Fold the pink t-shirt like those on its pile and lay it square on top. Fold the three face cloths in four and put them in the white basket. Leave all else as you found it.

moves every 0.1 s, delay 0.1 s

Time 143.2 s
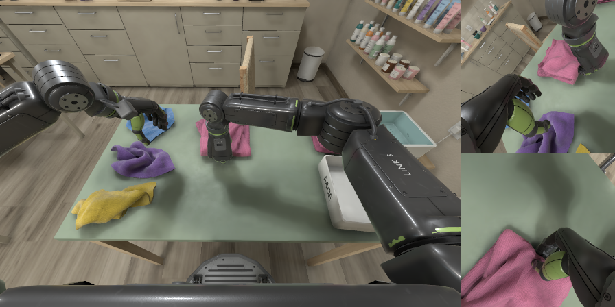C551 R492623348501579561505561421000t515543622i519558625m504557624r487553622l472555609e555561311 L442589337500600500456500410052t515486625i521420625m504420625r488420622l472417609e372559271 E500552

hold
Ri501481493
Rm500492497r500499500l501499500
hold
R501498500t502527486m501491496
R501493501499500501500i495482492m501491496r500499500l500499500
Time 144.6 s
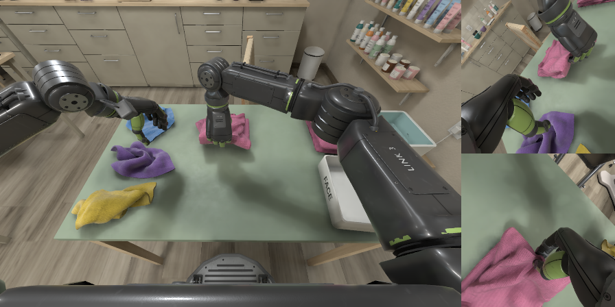C551 R492608352501588548504548412000t513544622i518558626m504557625r487552622l473554609e550554312 L442589337500600500456500410052t515486625i521420625m504420625r488420622l472417609e372559271 E500552

R500478511494500500500e480485499 Le500501500
R500479512494500500500e475483497
R500480511494500500500e472484495
R501484509495500500500 Le500499500
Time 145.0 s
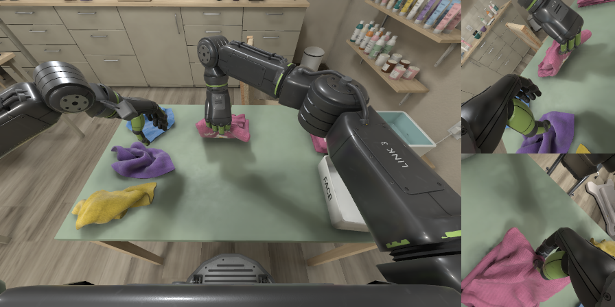C551 R492600356501592540505540408000t513544622i518558626m504558625r487551622l472553610e542549311 L442590337500600500456500410052t515486625i521420625m504420625r488420622l472417609e372559271 E500552

R501490506
R501494502
R502498499500500500500
hold
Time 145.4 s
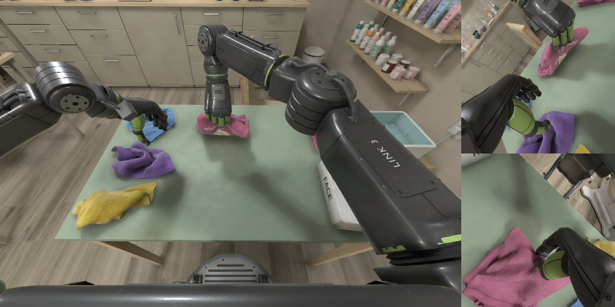C551 R492596359501594535505535406000t513544622i518558626m504558625r487551622l472553609e534545310 L443590337500600500456500410052t515486625i521420625m504420625r488420622l472417609e372559271 E500552

hold
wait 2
R501499498
R501499497
hold
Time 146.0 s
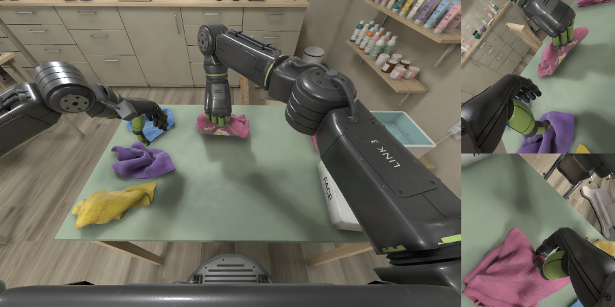C551 R492596359501594535505535406000t513544622i518558626m504558625r487551622l472553609e534545310 L443590337500600500456500410052t515486625i521420625m504420625r488420622l472417609e372559271 E500552

hold
R501499499
R501497499
R501493500
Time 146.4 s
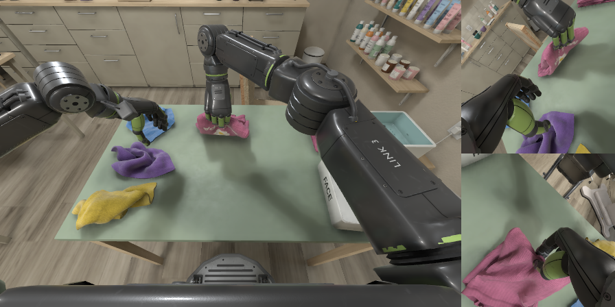C551 R492596359501594535505535406000t513544622i518558626m504558625r487551622l472553609e534545310 L443590337500600500456500410052t515486625i521420625m504420625r488420622l472417609e372559271 E500552

R501487502
R501480504501500501500
R502475504
R502473503501500500500
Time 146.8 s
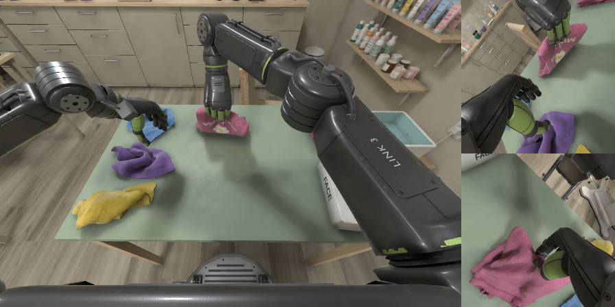C551 R492590361500593536504535407000t513544622i518558626m504558625r487551622l472553609e532543309 L443590337500600500456500410052t515486625i521420625m504420625r488420622l472417609e372559271 E500552

R502473502
R502474501502500500500e474488489
R502474499e475490487 Le500499500
R503474496502501500500e486488492
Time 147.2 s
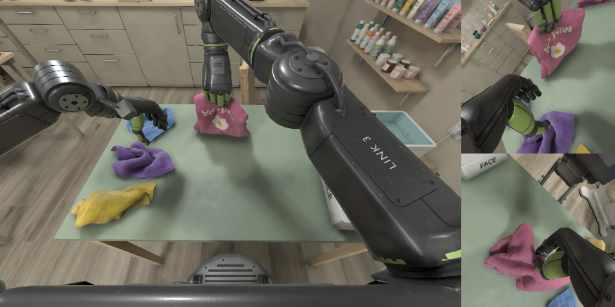C551 R492578363500593537505537407000t513544622i518558626m504558625r487551622l472553609e523536305 L443589337500600500456500410052t515486625i521420625m504420625r488420622l472417609e372559271 E500552

R503474494e504486498
R505476493501501501500e521483504
R506475491501501501500e526481505
R507476489501502501500e525482503
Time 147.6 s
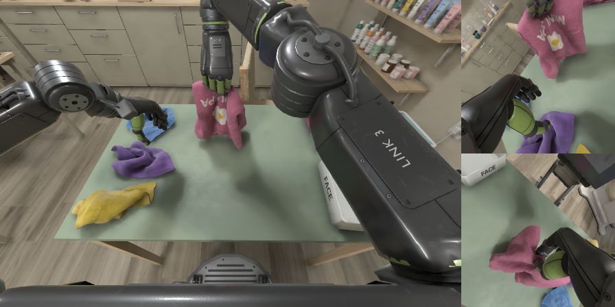C551 R493567361500592539503539408000t513544622i518558626m504558625r487551622l472553609e523530304 L443589337500600500456500410052t515486625i521420625m504420625r488420622l472417609e372558271 E500552

R505477488
R504482489501501500500
R503487492
R503494495
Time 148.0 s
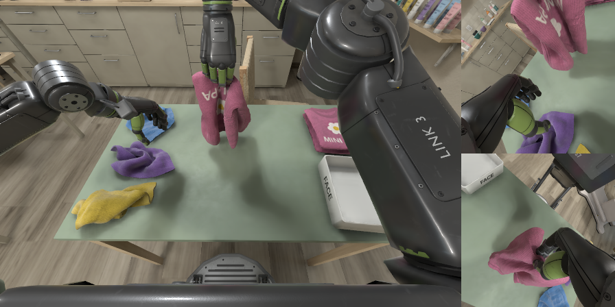C551 R494559357501592540502540408000t513544622i518558626m504558625r487551622l472553609e533523304 L443589337500600500456500410052t515486625i521420625m504420625r488420622l472417609e372558271 E500552

R502498497500500501500
hold
hold
hold
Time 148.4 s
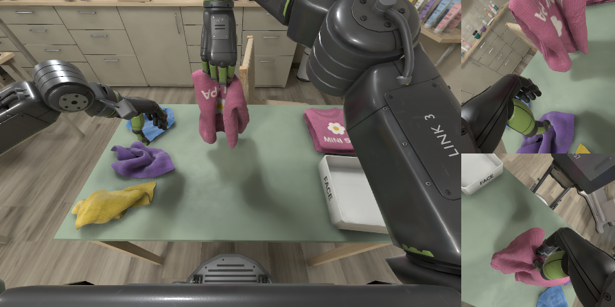C551 R494558357500592540501540408000t513544622i518558626m504558625r487551622l472553609e535522304 L443589337500600500456500410052t515486625i521420625m504420625r488420622l472417609e372558271 E500552

hold
R503499498500503501500
R506498497499506502500
R509497495497509503500
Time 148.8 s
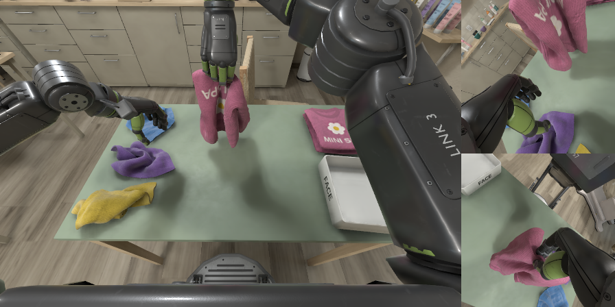C551 R495558357501592540500540408000t513544622i518558626m504558625r487551622l472553609e535522305 L443589337500600500456500410052t515486625i521420625m504420625r488420622l472417609e372558271 E500552

R511496493496512504500
R513495492496514504500
R515495492496516505500
R516495493495517506500
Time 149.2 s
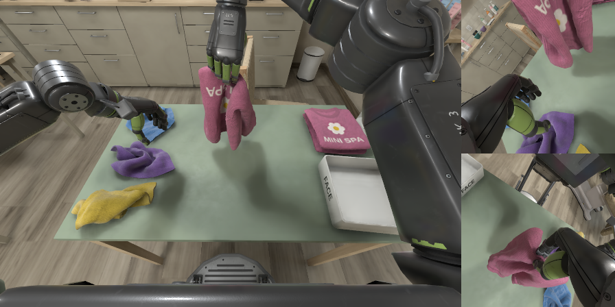C551 R499556354503594534479534408000t513544622i518558626m504558625r487551622l472553609e543522306 L443589337500600500456500410052t515486625i521420625m504420625r488420622l472417609e372558271 E500552

R517495494495517506500m501490496
R517495494495517505500e526499499
R517495494495517505500
R518496495495517505500t506527486
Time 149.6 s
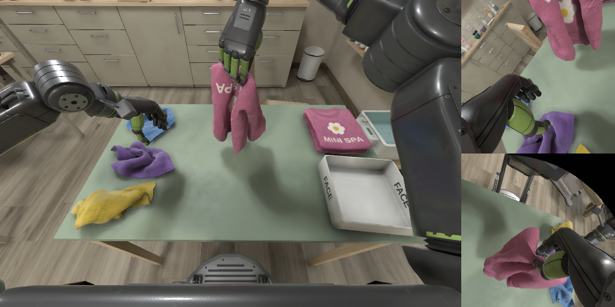C551 R506555351503596527453525415000t513544622i518557626m504558625r487551622l472553609e556522306 L442589337500600500456500410052t515486625i521420625m504420625r488420622l472417609e372558271 E500552

R518497497495517506500
R519497498495517506500i502480491
R519497498495517505500
R519498499496517504500
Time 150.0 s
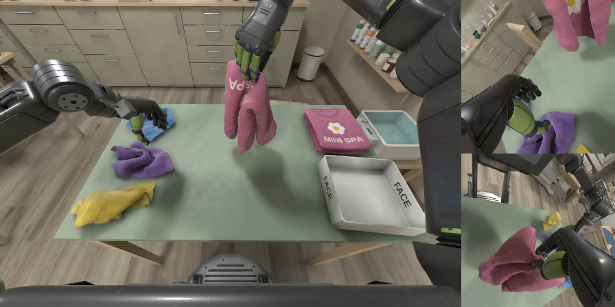C551 R513554350501598520434516427000t513544622i518558626m504558625r487551622l472553609e568524305 L442589337500600500456500410052t515486625i521420625m504420625r488420622l472417609e372558271 E500552

R520498499496518502500e524500493
R520498499496518502500e523499492
R520498500497518502500
R521498501497518502500
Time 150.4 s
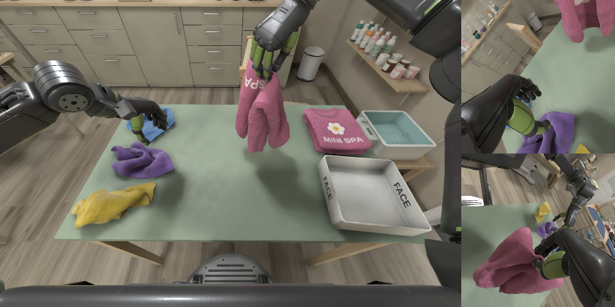C551 R522554350501599512414508449000t514544622i521557626m504558626r487551622l472553609e579525302 L442589337500600500456500410052t515486625i521420625m504420625r488420622l472417609e371558271 E500552

R522497501496518502500
R522498501496518501500
R523499502496518501500
R523499502497517502500e519500488
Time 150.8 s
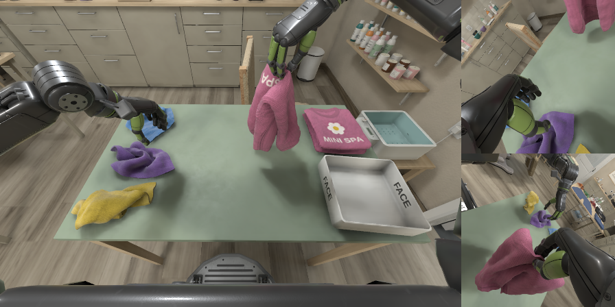C551 R531553351502600506403504475000t514544622i521557626m504558626r487551622l472553609e589526297 L442589337500600500456500410052t515486625i521420625m504420625r488420622l472417609e371558271 E500552

R522499501497516502500
R514498500498510501500
hold
hold
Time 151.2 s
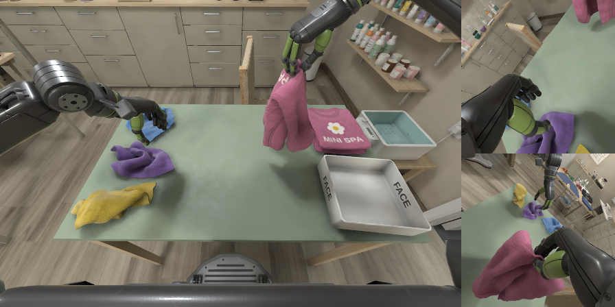C551 R538553352500600502400501493000t513544622i521557626m504558626r487551622l472553609e595526293 L442589337500600500456500410052t515486625i521420625m504420625r488420622l472417609e371558271 E500552

hold
hold
hold
R510498500500508501500
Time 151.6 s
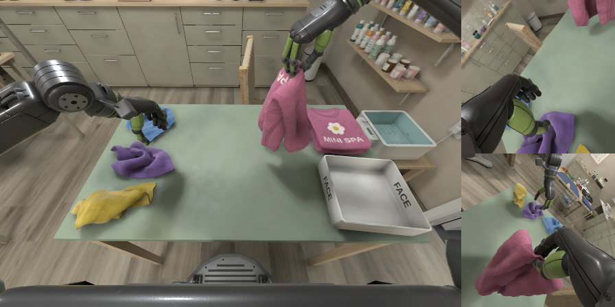C551 R538553352501600502400501493000t513544622i521557626m504558626r487551622l472553609e596526293 L442589337500600500456500410052t515486625i521420625m504420625r488420622l472417609e371558271 E500552

R520498502499516501500
R526499503500519502500
R526499504502518502500
R526499505503518501500
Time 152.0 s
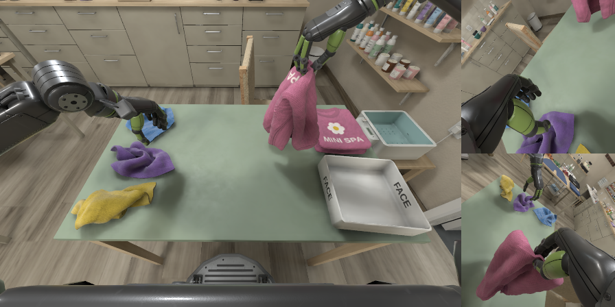C551 R546553353499600502401499515000t513544622i521557626m504558626r487551622l472553609e601527288 L442589337500600500456500410052t515486625i521420625m504420625r488420622l472417609e371558271 E500552

R526499507504518501500e517499482
R526499508504518501500
R526498508503518501500
R527499509503518501500
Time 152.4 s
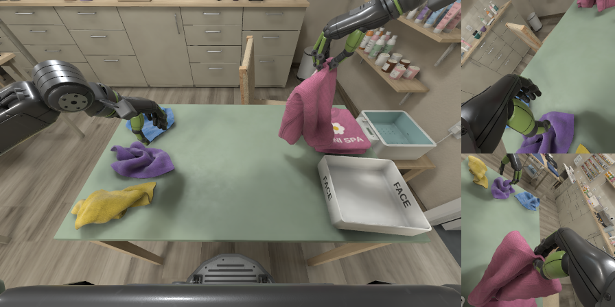C551 R558553357499600507409496541000t513544622i521557626m504558626r487551622l472553609e609528281 L442589337500600500456500410052t515486625i521420625m504420625r488420622l472417609e371558271 E500552

R526499510504518501500
R525499511504518501500
R524498510503518501500
R523499510503518502500
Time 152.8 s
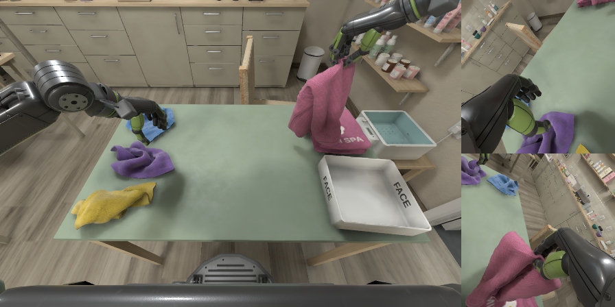C551 R568553361499599512422492562000t513544622i521556626m504558626r487551622l472553609e613529275 L442589337500600500456500410052t515486625i521420625m504420625r488420622l472417609e371558271 E500552

R523499510504518503500e507500489
R523499510505518503500
R522498510505517504500
R521499511505517504500
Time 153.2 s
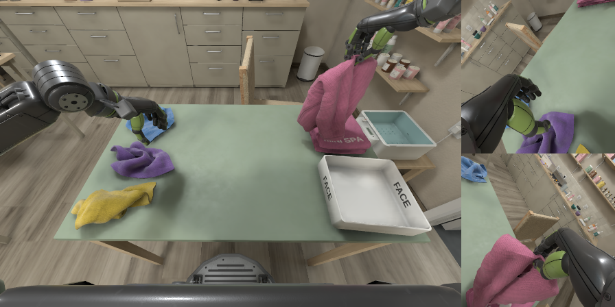C551 R579553367499598518444484582000t513545622i521556626m504558626r487551622l472553609e616529271 L442589337500600500456500410052t515486625i521420625m504420625r488420622l472417609e371558271 E500552

R522499512505517504500
R521498513505517504500
R520499513505518504500
R520499513505518504500
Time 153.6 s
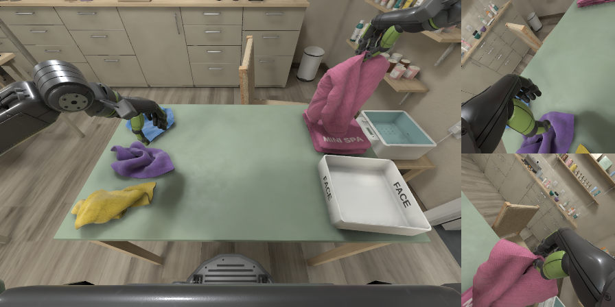C551 R589553373498597526468475592000t513545622i521556626m504558626r487551622l472553609e618531268 L442589337500600500456500410052t515486625i521420625m504420625r488420622l472417609e371558271 E500552

R519498513505517503500e499496500
R517498512504515503500
R514498511504513503500
R510499508503510502500
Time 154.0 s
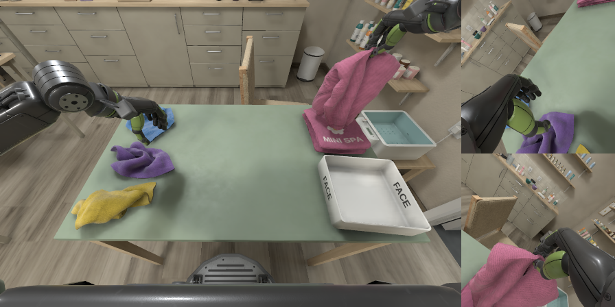C551 R597553379500595532493468594000t513545622i521556626m504558626r487551622l472553609e618530268 L442589337500600500456500410052t515486625i521420625m504420625r488420622l472417609e371558271 E500552

R507499505502507501500
R503499502501504501500
hold
hold
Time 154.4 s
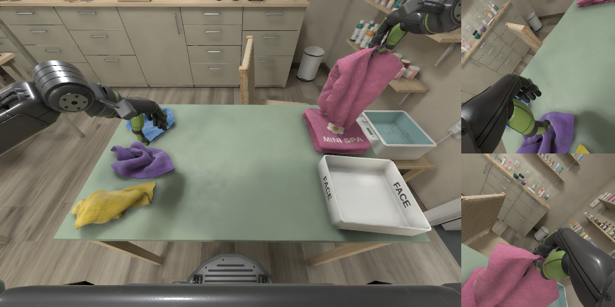C551 R600553382501594534502466594000t513545622i521556625m504558626r487551622l472553609e618530269 L442589337500600500456500410052t515486625i521420625m504420625r488420622l472417609e371558271 E500552

hold
hold
R499498499
R498498499
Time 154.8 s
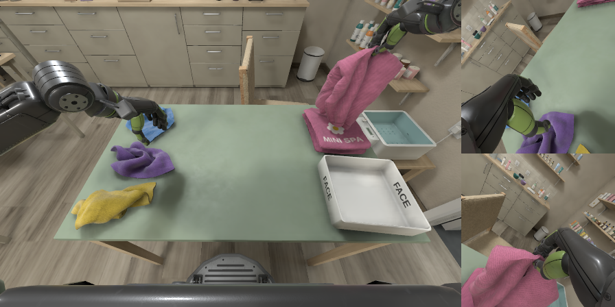C551 R600553382501594534502466594000t513545622i521556625m504558626r487551622l472553609e618530269 L442589337500600500456500410052t515486625i521420625m504420625r488420622l472417609e371558271 E500552

hold
hold
hold
hold
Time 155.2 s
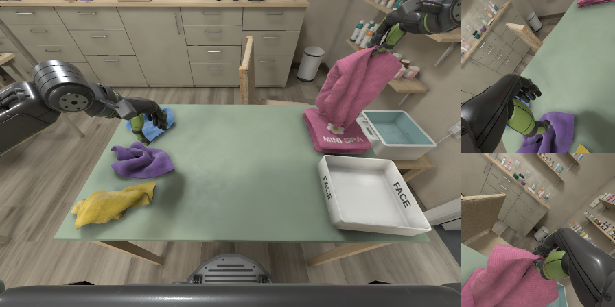C551 R599553382501594534502466594000t513545622i521556625m504558626r487551622l472553609e617530269 L442589337500600500456500410052t515486625i521420625m504420625r488420622l472417609e371558271 E500552

hold
hold
hold
hold
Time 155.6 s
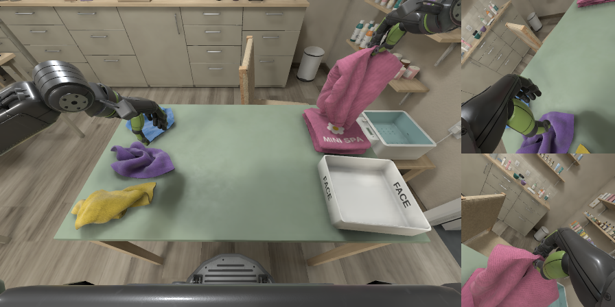C551 R599553382501594534502466594000t513545622i521556625m504558626r487551622l472553609e617530269 L442589337500600500456500410052t515486625i521420625m504420625r488420622l472417609e371558271 E500552

hold
hold
hold
hold
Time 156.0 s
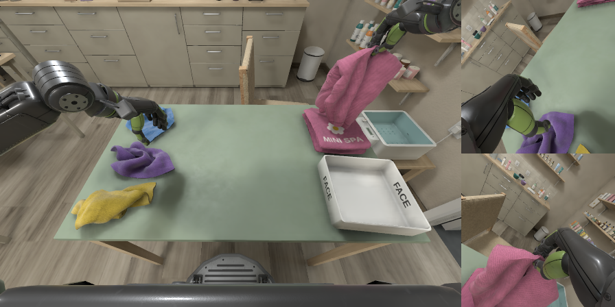C551 R599553382501594534502466594000t513545622i521556625m504558626r487551622l472553609e617530269 L442589337500600500456500410052t515486625i521420625m504420625r488420622l472417609e371558271 E500552

hold
R501497504502500500500
R502497509505500500500
R503497515508500499500
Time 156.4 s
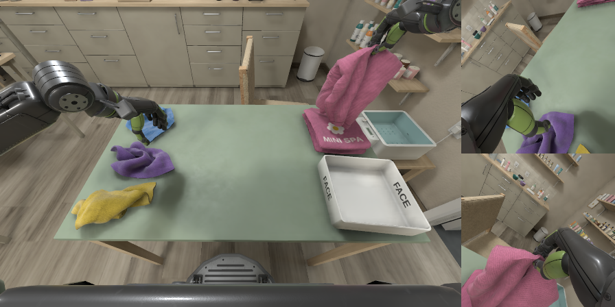C551 R600553383501593536502464593000t513545622i521556625m504558626r487551622l472553609e617530270 L442589337500600500456500410052t515486625i521420625m504420625r488420622l472417609e371558271 E500552

R503496519509500499500
R503497521510500500500
R503498522511500500500
R503499522511500500500e493502511
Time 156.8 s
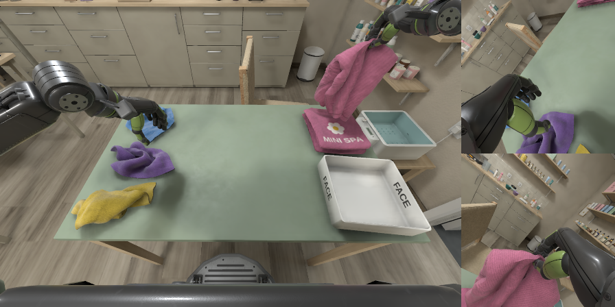C551 R601552393501587549502451587000t513545622i521556626m504558626r487551622l472553609e616532273 L442589337500600500456500410052t515486625i521420625m504420625r488420622l472417609e371558271 E500552

R502499522511501500500
R501499522510501499500
R501501522509500499500
R502503522509500500500
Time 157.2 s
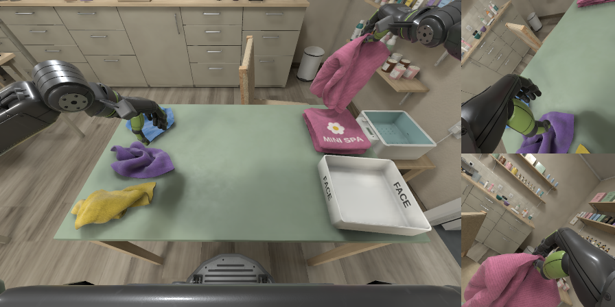C551 R602552403502579561502439579000t513545622i521556625m504558626r487551622l472553609e613533278 L442589337500600500456500410052t515486625i521420625m504420625r488420622l472417609e371558271 E500552

R502505522509500500500
R501505518507500500500
R500503512505500500500
R500501505
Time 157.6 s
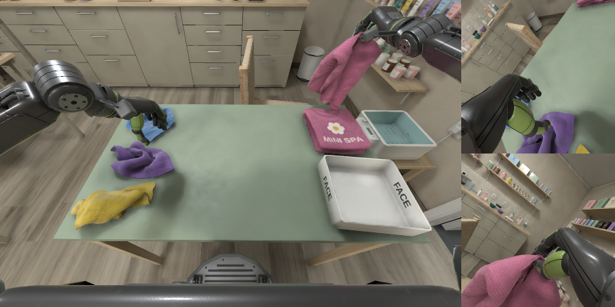C551 R603554413501572569502431572000t513545622i521556625m504558626r487551622l472553609e608538285 L442589337500600500456500410052t515486625i521420625m504420625r488420622l472417609e371558271 E500552

hold
hold
R499498499
hold
